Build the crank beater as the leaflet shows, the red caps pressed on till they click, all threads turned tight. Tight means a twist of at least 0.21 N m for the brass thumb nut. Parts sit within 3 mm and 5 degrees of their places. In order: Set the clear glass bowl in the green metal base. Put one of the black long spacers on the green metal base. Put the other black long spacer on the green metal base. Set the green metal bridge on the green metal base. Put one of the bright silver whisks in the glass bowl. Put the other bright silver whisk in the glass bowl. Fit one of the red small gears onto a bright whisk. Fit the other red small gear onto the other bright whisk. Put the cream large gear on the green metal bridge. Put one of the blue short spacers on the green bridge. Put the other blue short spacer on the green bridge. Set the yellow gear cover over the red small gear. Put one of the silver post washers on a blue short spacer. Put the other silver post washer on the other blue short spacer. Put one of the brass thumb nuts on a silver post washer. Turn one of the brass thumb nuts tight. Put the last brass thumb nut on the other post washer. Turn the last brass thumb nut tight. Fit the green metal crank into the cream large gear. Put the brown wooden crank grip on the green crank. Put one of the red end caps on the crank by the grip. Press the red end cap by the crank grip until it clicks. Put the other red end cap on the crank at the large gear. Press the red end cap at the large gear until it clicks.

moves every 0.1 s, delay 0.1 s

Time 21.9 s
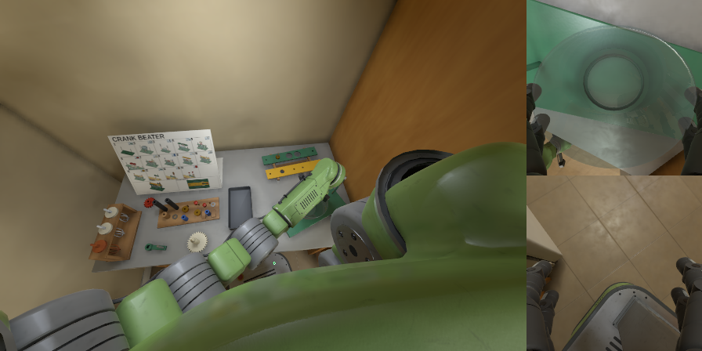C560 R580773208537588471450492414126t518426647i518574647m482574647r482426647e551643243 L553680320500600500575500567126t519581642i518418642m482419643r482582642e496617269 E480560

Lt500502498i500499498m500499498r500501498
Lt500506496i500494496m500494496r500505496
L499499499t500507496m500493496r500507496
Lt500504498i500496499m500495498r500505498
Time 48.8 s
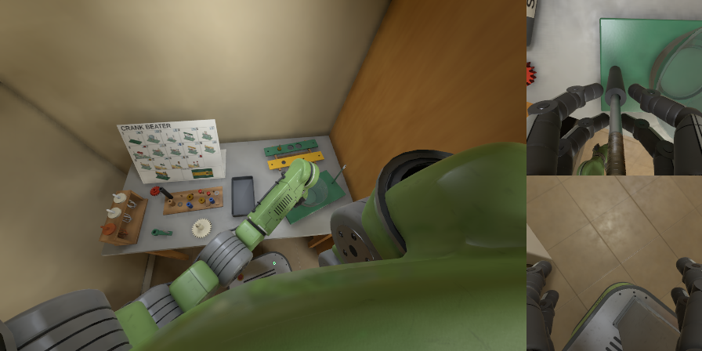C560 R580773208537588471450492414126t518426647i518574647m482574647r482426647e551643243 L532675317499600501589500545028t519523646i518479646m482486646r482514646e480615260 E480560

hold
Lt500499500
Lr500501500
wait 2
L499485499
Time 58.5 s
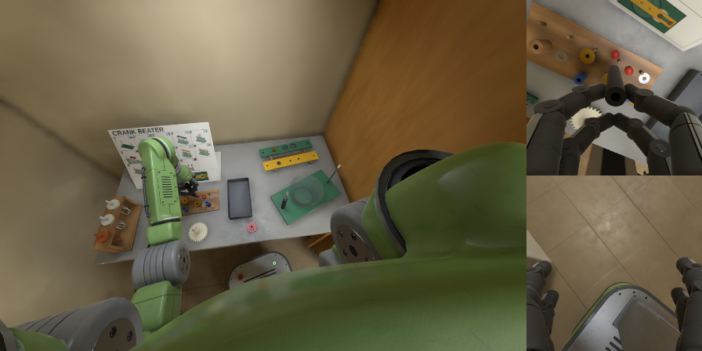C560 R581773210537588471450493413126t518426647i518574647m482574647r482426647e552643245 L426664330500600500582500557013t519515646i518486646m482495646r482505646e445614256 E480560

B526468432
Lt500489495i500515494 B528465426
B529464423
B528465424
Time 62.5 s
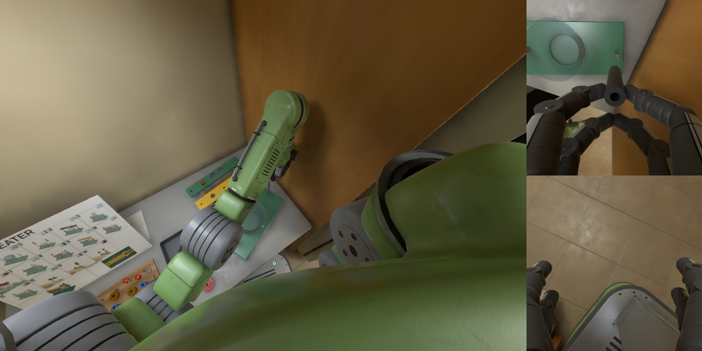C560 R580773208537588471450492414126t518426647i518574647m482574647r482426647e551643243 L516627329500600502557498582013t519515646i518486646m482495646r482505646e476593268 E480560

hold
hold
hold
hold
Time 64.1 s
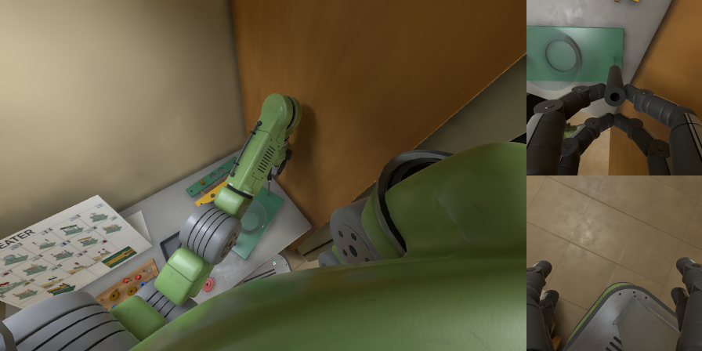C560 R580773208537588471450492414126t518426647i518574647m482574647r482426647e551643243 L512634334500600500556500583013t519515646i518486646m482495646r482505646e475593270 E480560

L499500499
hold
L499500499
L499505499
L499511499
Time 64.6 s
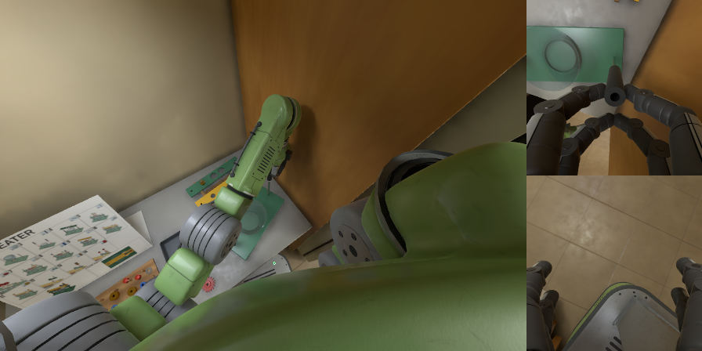C560 R580773208537588471450492414126t518426647i518574647m482574647r482426647e551643243 L513634334500600500556500583013t519515646i518486646m482495646r482505646e475593270 E480560

L499514499
L499513499
L499509499
hold
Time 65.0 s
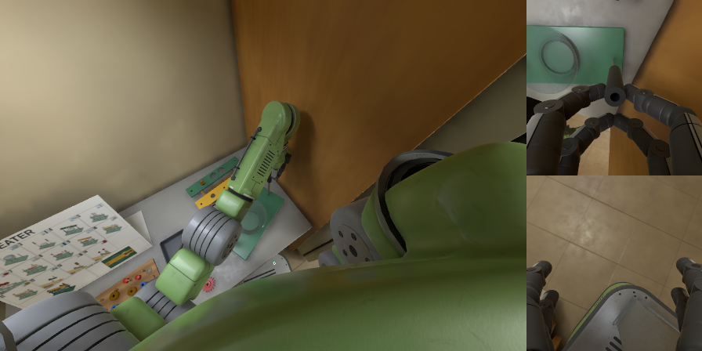C560 R580773208537588471450492414126t518426647i518574647m482574647r482426647e551643243 L513639334500600500556500583013t519515646i518486646m482495646r482505646e475597269 E480560

hold
hold
L499512499
L499526499
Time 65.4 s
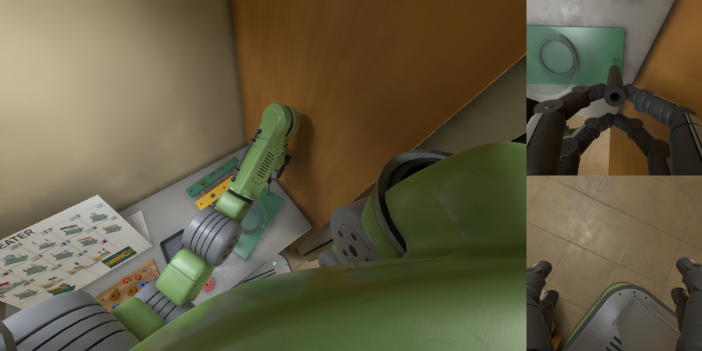C560 R580773208537588471450492414126t518426647i518574647m482574647r482426647e551643243 L513640334500600500556500583013t519515646i518486646m482495646r482505646e475598269 E480560

L499538499
L499540500
L499543499
L499542499
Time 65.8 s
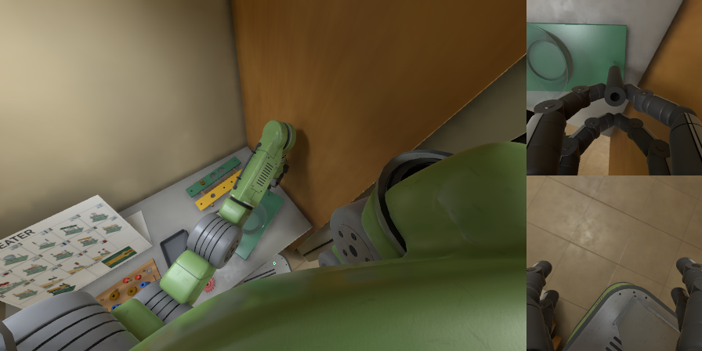C560 R580773208537588471450492414126t518426647i518574647m482574647r482426647e551643243 L513655334499600500556501583013t519515646i518486646m482495646r482505646e475606269 E480560

L499541499
L499537500
L499528499
L499517499t500492497i500513495m500513494r500487494
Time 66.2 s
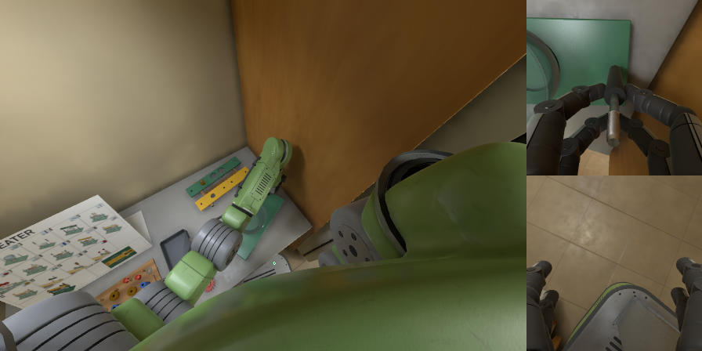C560 R580773208537588471450492414126t518426647i518574647m482574647r482426647e551643243 L512672334499600500556501583013t519515646i518486646m482495646r482505646e474614268 E480560

L499507499t500497499i500504499m500504498r500496498
Lt500501500i500499500m500499500r500501500
Lt500501500i500499500m500499500r500501500
Lt500502500i500498500m500499500r500501500
L499500500t500502500i500498500m500498500r500502500
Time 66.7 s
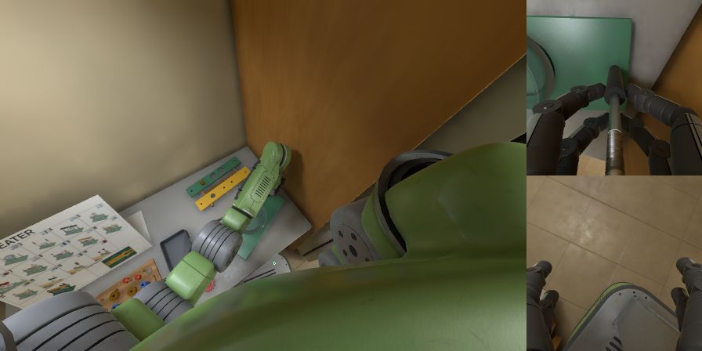C560 R580773208537588471450492414126t518426647i518574647m482574647r482426647e551643243 L512675334500600500556500583018t519517646i518483647m482493647r482508647e474616267 E480560

Lt500505500i500495500m500493500r500507500
Lt500508500i500493500m500485500r500515500
Lt500505500i500495500
Lt500501500i500498500
hold
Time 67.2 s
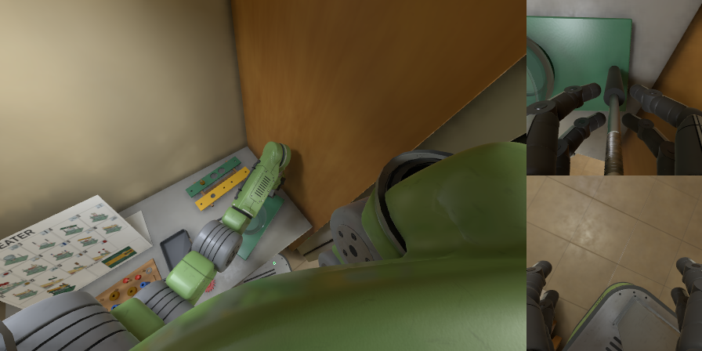C560 R580773208537588471450492414126t518426647i518574647m482574647r482426647e551643243 L512675334500600500556500583031t519524646i518477647m482481647r482519647e474616267 E480560

hold
L499484499t500505500i500494500m500494500r500506500
L499468499t500511500i500489500m500488500r500512500
L500452500t500515500i500484500m500484500r500516500
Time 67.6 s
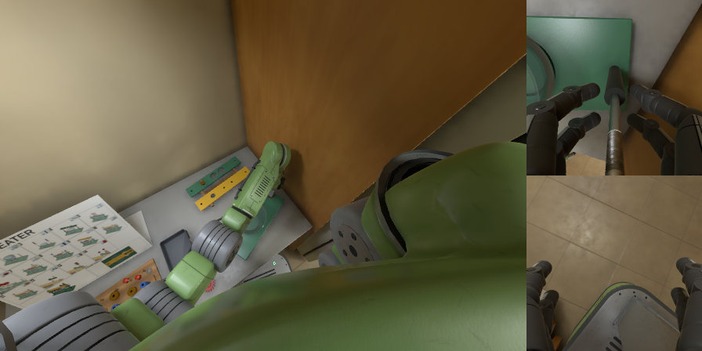C560 R580773208537588471450492414126t518426647i518574647m482574647r482426647e551643243 L512673334500600500556500583032t519524646i518476647m482476647r482524647e474615267 E480560

L499448499t500512500i500487500m500487500r500513500
L497449500500499500500
L492459502500496500500
L482477507499491500500
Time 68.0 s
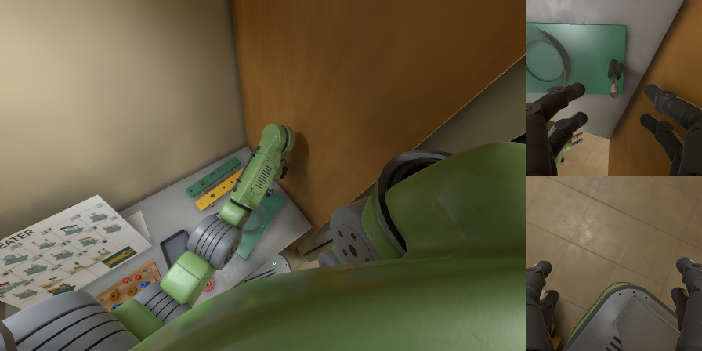C560 R580773208537588471450492414126t518426647i518574647m482574647r482426647e551643243 L512653334500600501556499583063t519540646i518460647m482461647r482539647e474607268 E480560

L471494512499486500500
L460510516499481500500
L454520518500477500500
L451524520500475501500
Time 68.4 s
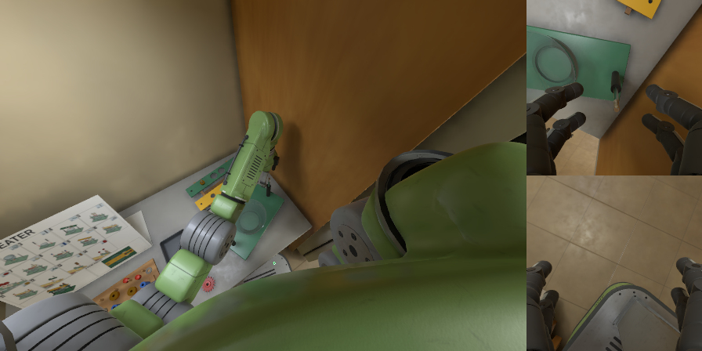C560 R580773208537588471450492414126t518426647i518574647m482574647r482426647e551643243 L502649338500600500540500592065t519541646i518459647m482460647r482541647e470605270 E480560

L452525520500475501500
L452524520501475500500
L452525519501475500500e482509508
L452524519501476500500
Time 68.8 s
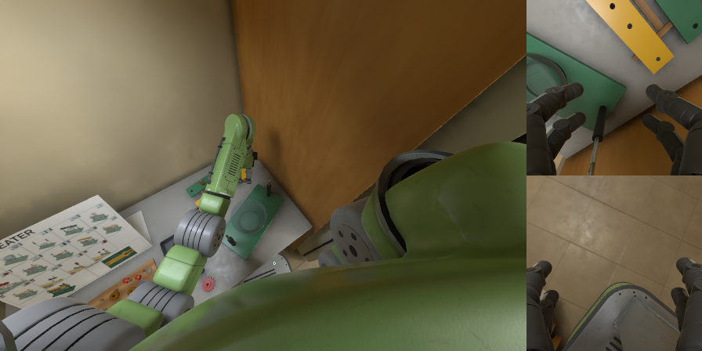C560 R580773208537588471450492414126t518426647i518574647m482574647r482426647e551643243 L482659347500600500505500600065t519541646i518459647m482460647r482541647e463611274 E480560

L451524519501476500500
L451524520501476500500
L452524520500475501500
L452524519500475501500
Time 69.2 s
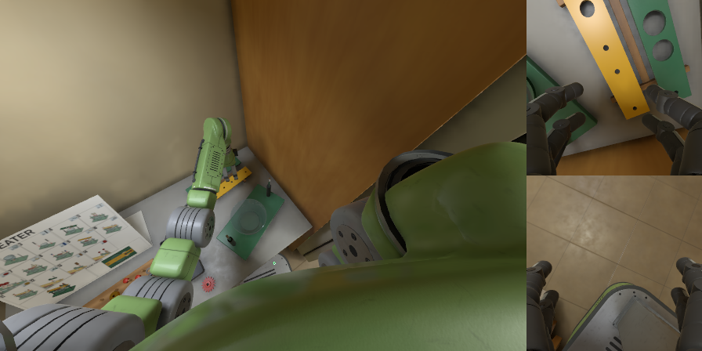C560 R580773208537588471450492414126t518426647i518574647m482574647r482426647e551643243 L463670355500600500471500596065t519541646i518459647m482460647r482541647e456613279 E480560

L453523519501476501500
L459521517501479500500
L466516514501483500500
L480509507501490500500
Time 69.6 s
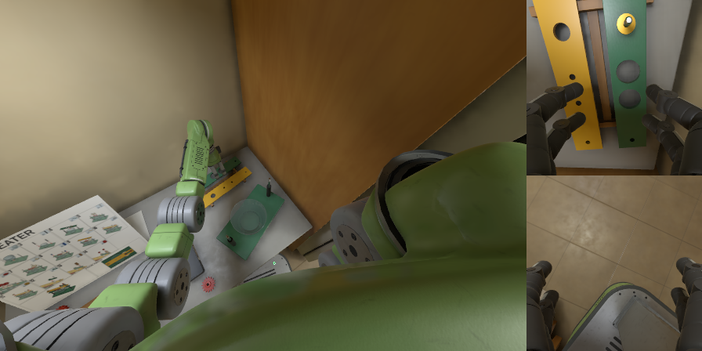C560 R580773208537588471450492414126t518426647i518574647m482574647r482426647e551643243 L444679363500600499441501581065t519541646i518459647m482460647r482541647e448613287 E480560

hold
hold
L501499499501500501500
hold
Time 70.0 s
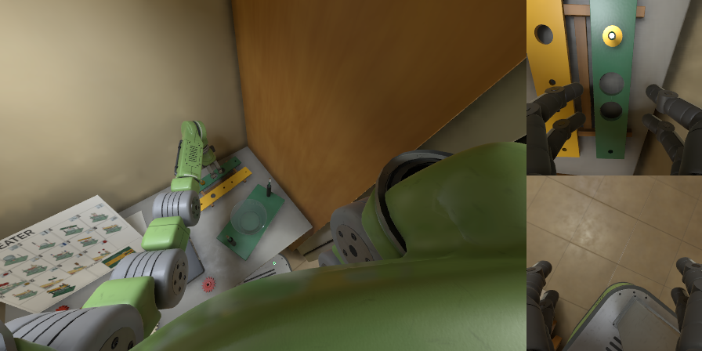C560 R581773208537588471450492414126t518426647i518574647m482574647r482426647e551643243 L439682365501600500434501575065t519541646i518459647m482460647r482541647e446612289 E480560

L500499499
L500499499
L499500498
L497507494
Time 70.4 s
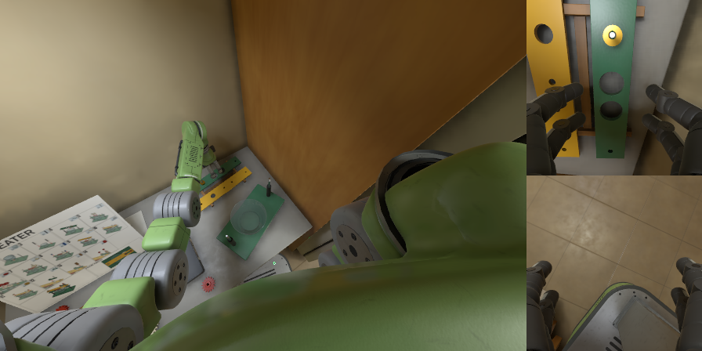C560 R580773208537588471450492414126t518426647i518574647m482574647r482426647e551643243 L439682365500600500434500575065t519541646i518459647m482460647r482541647e446612288 E480560

L495515490
L496525490
L498530495
L499527499
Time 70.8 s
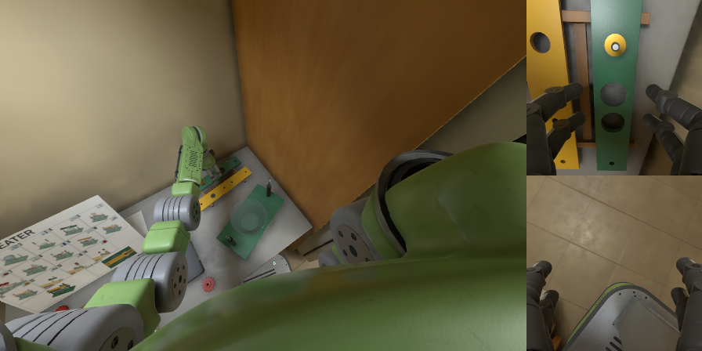C560 R580773208537588471450492414126t518426647i518574647m482574647r482426647e551643243 L438688363500600500434500575065t519541646i518459647m482460647r482541647e445615286 E480560

L500519500
L500509500
hold
hold
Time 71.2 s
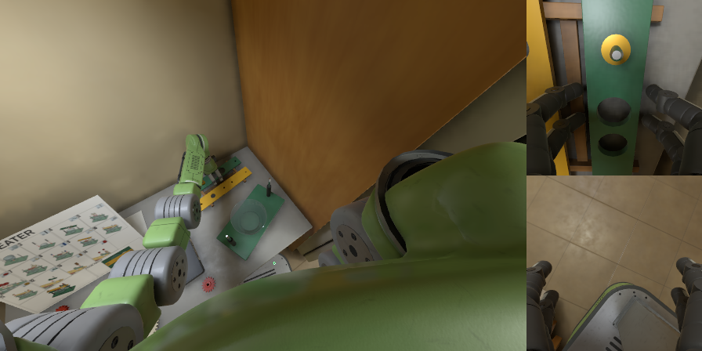C560 R580773208537588470450492414126t518426647i518574647m482574647r482426647e551643243 L437697362500600500434500575065t519541646i518459647m482459647r482541647e445616288 E480560

Lt500497500i500503500m500503500r500497500
Lt500495500i500505500m500505500r500495500
Lt500495500
Lt500495500i500505500m500505500r500495500
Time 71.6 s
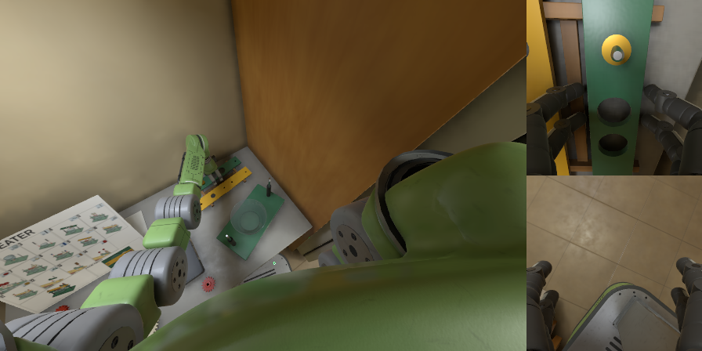C560 R580773208537588471450492414126t518426647i518574647m482574647r482426647e551643243 L437696363500600500434500575060t519538646i518462647m482462647r482538647e445616288 E480560

Lt500495500i500505500m500505500r500495500
Lt500499500i500505500m500506500r500494500
Lt500496499i500507498m500507498r500493498
Lt500484496i500523494m500523494r500477494
Lt500473492i500537487m500537486r500463486
Lt500470490i500541484m500541483r500458483
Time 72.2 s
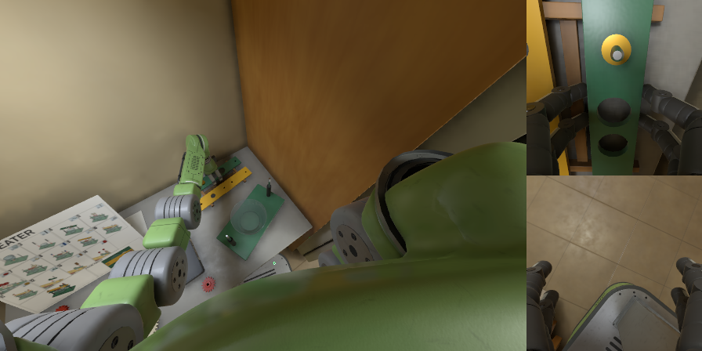C560 R580773208537588471450492414126t518426647i518574647m482574647r482426647e551643243 L437696362500600500434500575050t519533646i518467646m482467647r482533647e445616288 E480560

L500497499
L500491499
L500483499
L500477499
L501475499
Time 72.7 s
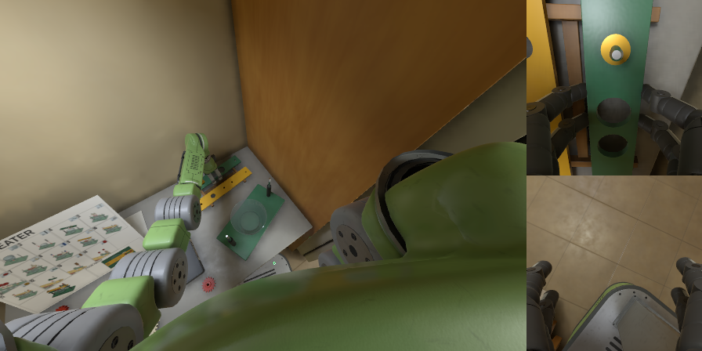C560 R581773208537588471450492414126t518426647i518574647m482574647r482426647e551643243 L437694362500600500434500575049t519532646i518467646m482467646r482532646e446616287 E480560

L500475499
L500477500
L500485499
L500493499
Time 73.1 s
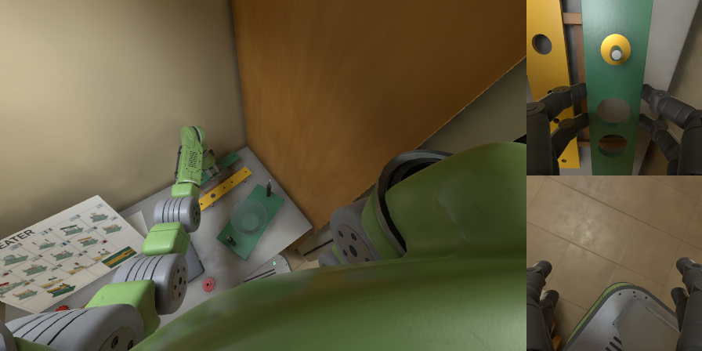C560 R580773208537588471450492414126t518426647i518574647m482574647r482426647e551643243 L437684362500600501434499575049t519532646i518467646m482467646r482532646e446615286 E480560

hold
hold
B498503500
B490513499
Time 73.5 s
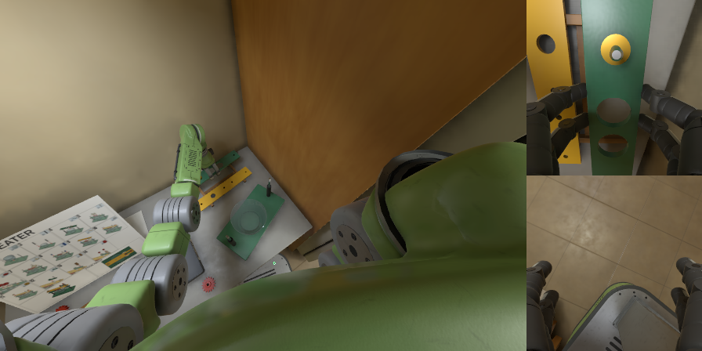C560 R580773208537588471450492414126t518426647i518574647m482574647r482426647e551643243 L437683362500600500434500575049t519532646i518467646m482467646r482532646e446615286 E480560

B481527498
B473537497
B472540497
B474536498
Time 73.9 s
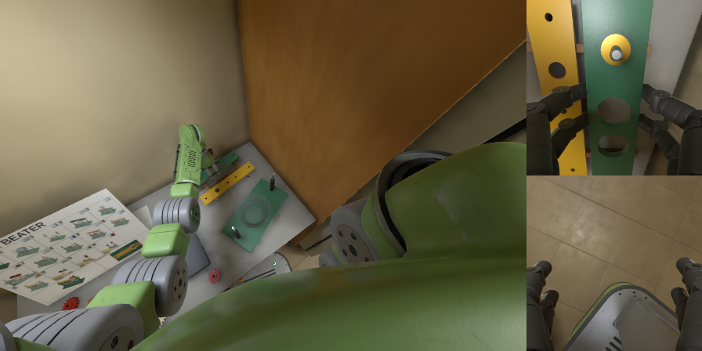C560 R579773206537588470450491414126t518426647i518574647m482574647r482426647e551642242 L436683361499600500434500575049t519532646i518467646m482467646r482532646e445615285 E480560

B483525499
hold
hold
hold
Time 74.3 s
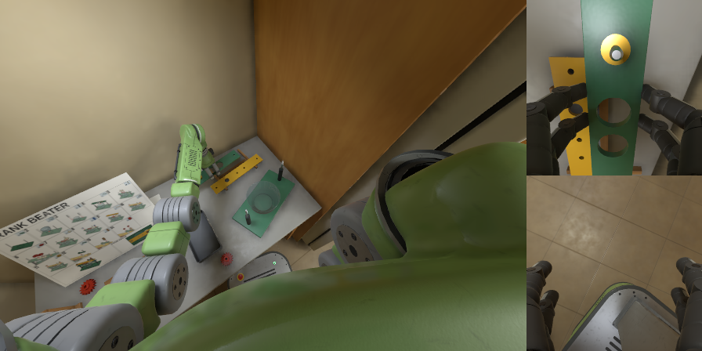C560 R583773211538588471450493413126t518426647i518574647m482574647r482426647e554643247 L439682365500600501434499575049t519532646i518467646m482467646r482532646e449615290 E480560

hold
hold
hold
hold
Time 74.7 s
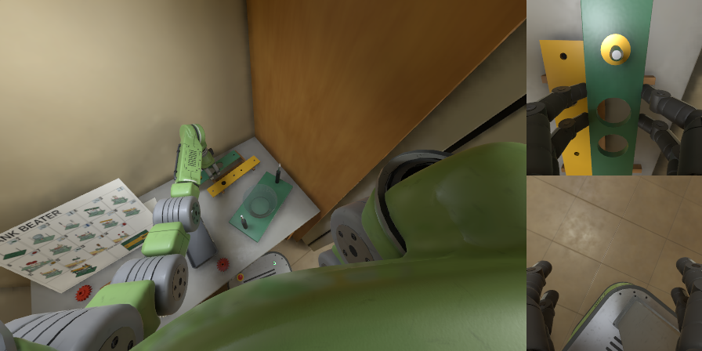C560 R580773207537588470450491414126t518426647i518574647m482574647r482426647e550643241 L437683361499600500434500575049t519532646i518467646m482467646r482532646e444614284 E480560

hold
hold
hold
L510494502500511500500
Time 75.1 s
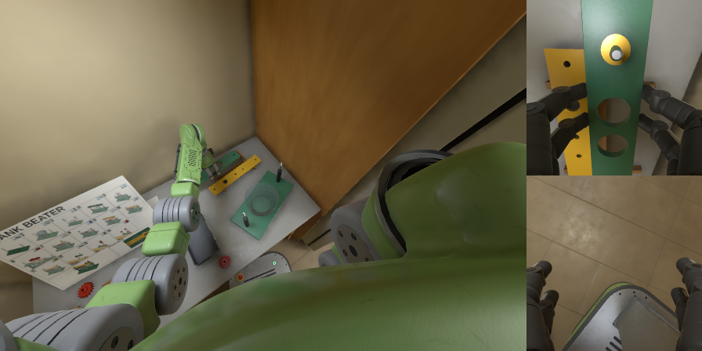C560 R581773208537588471450492414126t518426647i518574647m482574647r482426647e552643243 L438683363500600500434500575049t519532646i518467646m482467646r482532646e446615286 E480560

L518489501500522500500
L523485501500528500500
L522486500500529500500
L523486501500529500500
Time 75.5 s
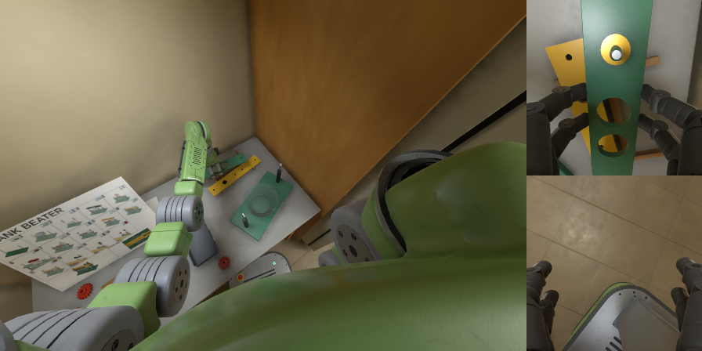C560 R581773208537588471450492414126t518426647i518574647m482574647r482426647e551643243 L444680363500600500459500591049t519532646i518467646m482467646r482532646e448613286 E480560

L523487502500529500500
L523486502500529500500
L523486501500529499500
L523486500500529499500
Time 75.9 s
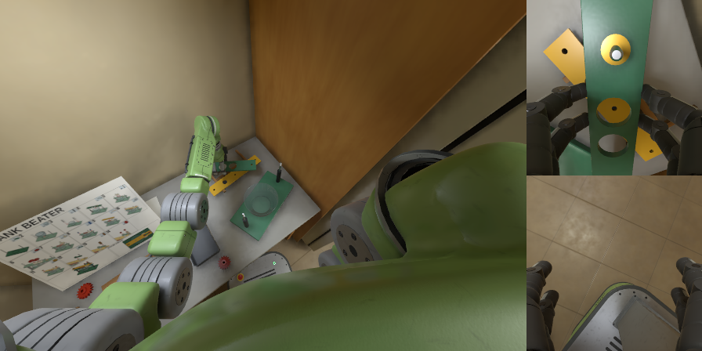C560 R580773208537588470450492414126t518426647i518574647m482574647r482426647e551643243 L454675364500600500499500600049t519532646i518467646m482467646r482532646e452610287 E480560

L523486499500529500500
L523486498500529500500
L523486498500529500500
L523487498500529500500
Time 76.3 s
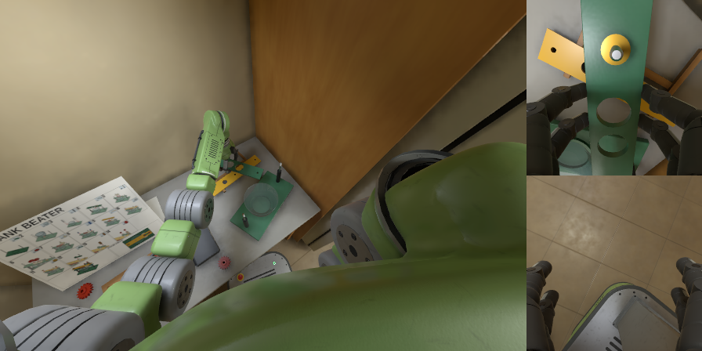C560 R580773208537588471450492414126t518426647i518574647m482574647r482426647e551643243 L463670364500600500539500592049t519532646i518467646m482467646r482532646e456607287 E480560

L523486499500529499500
L523486498500529499500
L522486497500529499500
L522487496500529500500
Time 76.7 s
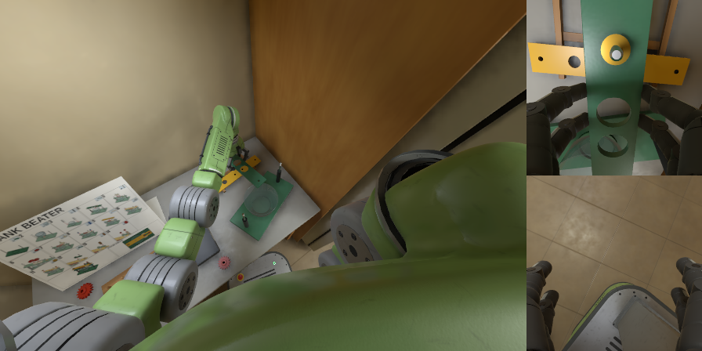C560 R580773208537588470450492414126t518426647i518574647m482574647r482426647e551643243 L473665364500600500573500568049t519532646i518467646m482467646r482532646e460604288 E480560

L522486496500529500500
L523486496501528500500
L523486496501528499500
L522486495500529499500
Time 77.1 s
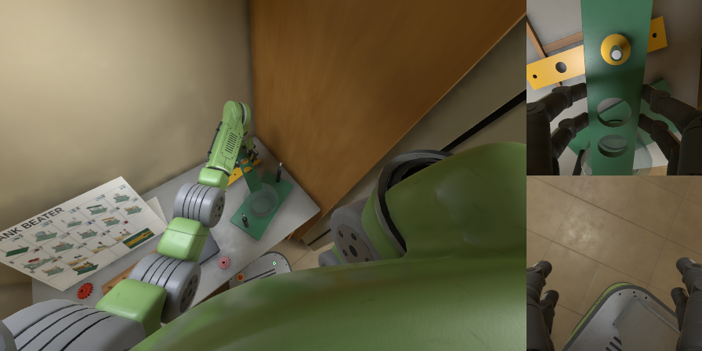C560 R580773208537588471450492414126t518426647i518574647m482574647r482426647e551643243 L482660363500600501594500533049t519532646i518467646m482467646r482532646e464601288 E480560

L522486495500529500500
L522486494500529500500
L522486494500529500500
L522486493500529500500
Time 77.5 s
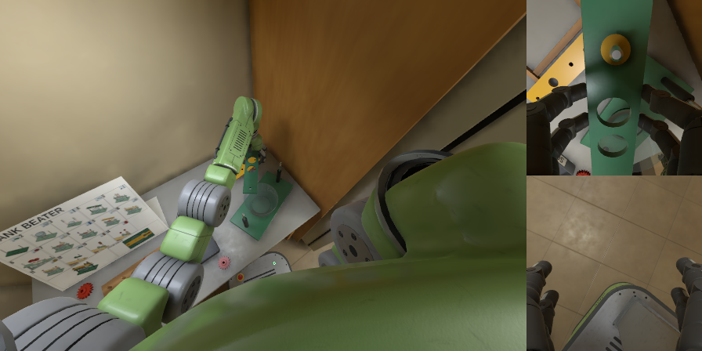C560 R580773208537588470450492414126t518426647i518574647m482574647r482426647e551643243 L491655361500600500600500492049t519532646i518467646m482467646r482532646e469597287 E480560

L522486493500529500500
L522486492500528499500e510493499
L519487493500526499500
L511491495500517500500
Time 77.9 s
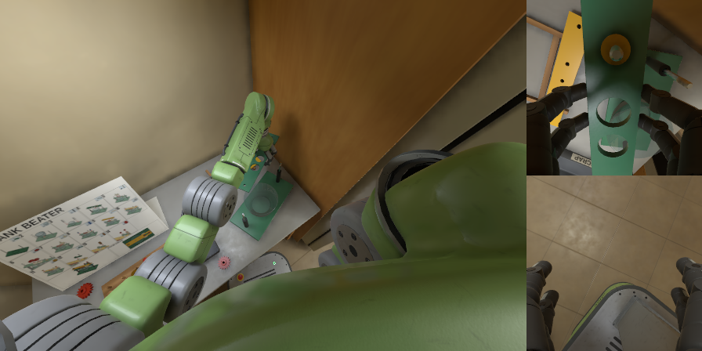C560 R580773208537588471450492414126t518426647i518574647m482574647r482426647e551643243 L501650359500600500589500454049t519532646i518467646m482467646r482532646e473593287 E480560

L504495497
hold
hold
hold
hold
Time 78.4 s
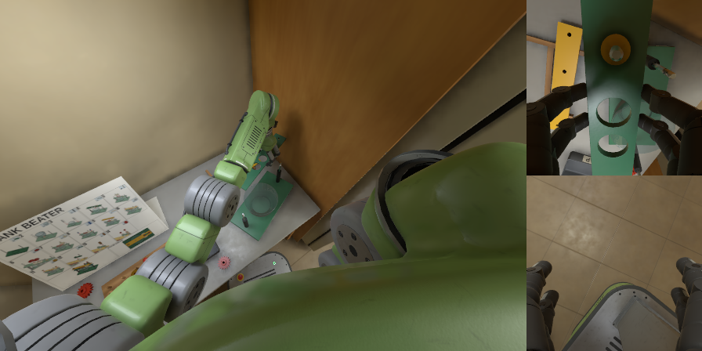C560 R580773208537588471450492414126t518426647i518574647m482574647r482426647e551643243 L503649358500600500583500445049t519532646i518467646m482467646r482532646e474591287 E480560

L499498498
hold
L498498498
hold
L499498498
hold
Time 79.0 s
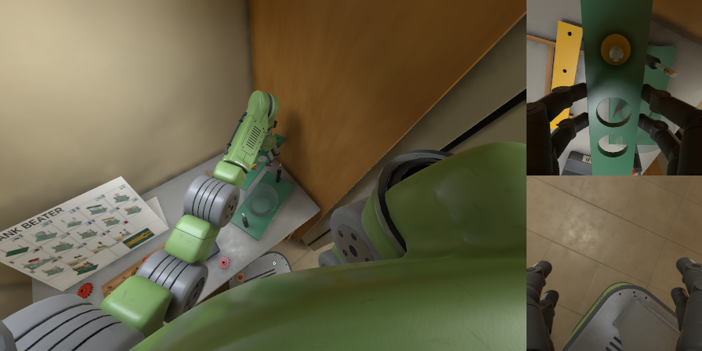C560 R580773208537588471450492414126t518426647i518574647m482574647r482426647e551643243 L502649358500600500584500445049t519532646i518467646m482467646r482532646e474592286 E480560

L500499493
L500499483
L501500474
L501500470
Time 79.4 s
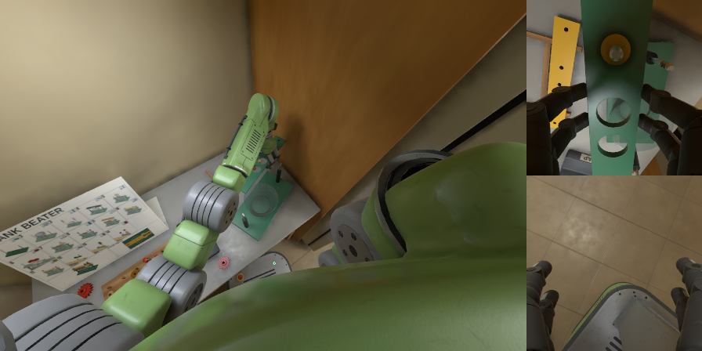C560 R580773208537588470450492414126t518426647i518574647m482574647r482426647e551643242 L502649354500600500584500445049t519532646i518467646m482467646r482532646e474593284 E480560

L500500469
L501500469
L501501470
L501501470
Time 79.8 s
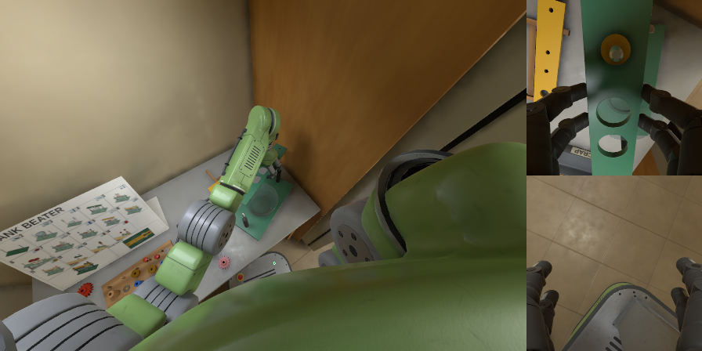C560 R580773208537588471450492414126t518426647i518574647m482574647r482426647e551643243 L503650342500600500584500445049t519532646i518467646m482467646r482532646e472597274 E480560

L501500471
L500501471500500499500
L500501478
L500500488
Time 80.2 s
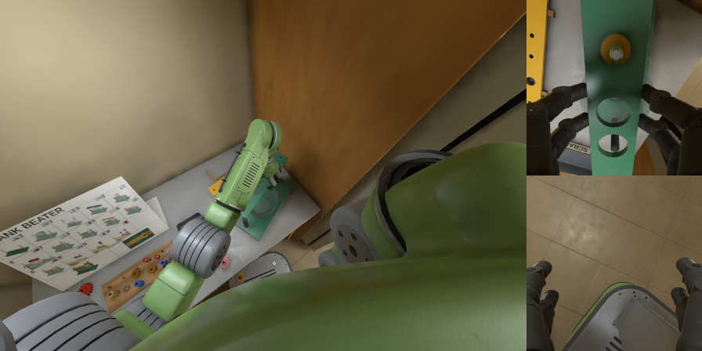C560 R580773208537588471450492414126t518426647i518574647m482574647r482426647e551643243 L503651331501600501584500445049t519532646i518467646m482467646r482532646e469601264 E480560

hold
hold
hold
hold
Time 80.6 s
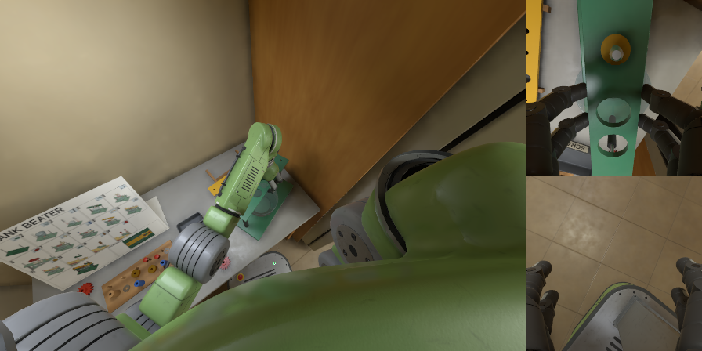C560 R580773208537588471450492414126t518426647i518574647m482574647r482426647e551643243 L504651330501600501583499445049t519532646i518467646m482467646r482532646e468602262 E480560

hold
hold
L499499499
hold
hold
